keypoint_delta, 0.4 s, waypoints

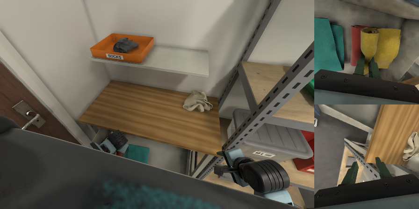R 277 549 189, -1 87 49, -30 -47 83, 48. L -241 711 315, -31 92 24, -88 -37 28, 12. Base. Head 15 47. Camera 1443, 0 73 68, 100 0 0

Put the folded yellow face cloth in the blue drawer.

L505499498466487511538515488
